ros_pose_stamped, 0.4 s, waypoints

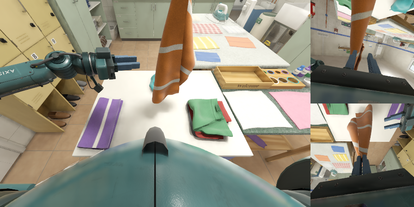R 464 -68 1347, 46 4 -88, -24 97 -8, 4. L 464 71 1114, 35 -92 -16, 93 35 -1, 32. Base. Head 0 52. Camera 105 0 1335, 62 0 -78, 0 -100 0
right_pose: {position: {x: 0.4641, y: -0.0682, z: 1.3474}, orientation: {x: -0.125, y: 0.963, z: -0.012, w: 0.240}}
right_gripper: {position: 0.0042}
left_pose: {position: {x: 0.4641, y: 0.0714, z: 1.1137}, orientation: {x: 0.431, y: 0.629, z: -0.370, w: 0.531}}
left_gripper: {position: 0.0321}
base: {forward: 0.0000, left: 0.0000, turn_left: 0.000}
head: {pan: -0.001, tilt: 0.901}

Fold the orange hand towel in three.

right_pose: {position: {x: 0.4668, y: -0.0680, z: 1.3485}, orientation: {x: -0.047, y: 0.970, z: 0.006, w: 0.238}}
right_gripper: {position: 0.0000}
left_pose: {position: {x: 0.4708, y: 0.0618, z: 1.1196}, orientation: {x: 0.410, y: 0.644, z: -0.348, w: 0.544}}
